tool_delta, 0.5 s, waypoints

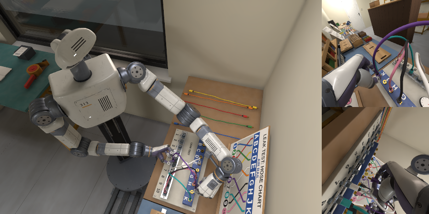R -14 1117 437, 72 27 -63, 66 0 75, 2, tips 19 34 106, 19 57 108, 7 45 62, -11 43 55, -22 42 50. L 86 1060 278, -36 92 16, 59 9 81, 2, tips 17 -35 124, 16 -60 125, 7 -45 63, -10 -43 56, -22 -42 50. Base. Camera 1203, -7 81 58, 100 8 0

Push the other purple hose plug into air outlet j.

R521501507500500500498t501511495i503488493m500500500r500500500l500500501 L497500551499500500498t499495498i501505498m500501502r500500501l501501502 B500500499
